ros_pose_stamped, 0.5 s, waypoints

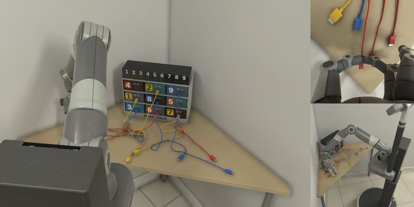R 617 266 38, -4 5 -100, -98 -17 3, 0, tips 0 -12 157, 30 105 171, 0 8 159, -30 106 171. Base. Camera -419 -239 955, 80 10 -59, 12 -99 -1
pose: {position: {x: 0.6168, y: 0.2663, z: 0.0377}, orientation: {x: -0.765, y: 0.643, z: 0.031, w: 0.005}}
gripper: {position: 0.0000}
thumb: {thumb_x: 0.0000, thumb_y: -0.0118, thumb_z: 0.1569}
index: {index_x: 0.0303, index_y: 0.1050, index_z: 0.1714}
middle: {middle_x: 0.0000, middle_y: 0.0079, middle_z: 0.1592}
ring: {ring_x: -0.0303, ring_y: 0.1064, ring_z: 0.1713}
base: {forward: 0.0000, left: 0.0000, turn_left: 0.000}

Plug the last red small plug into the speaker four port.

pose: {position: {x: 0.6192, y: 0.2549, z: 0.0546}, orientation: {x: -0.738, y: 0.674, z: 0.035, w: 0.005}}
thumb: {thumb_x: 0.0000, thumb_y: 0.0004, thumb_z: 0.1500}
index: {index_x: 0.0303, index_y: 0.0957, index_z: 0.1756}
middle: {middle_x: 0.0000, middle_y: -0.0111, middle_z: 0.1473}
ring: {ring_x: -0.0303, ring_y: 0.1084, ring_z: 0.1703}
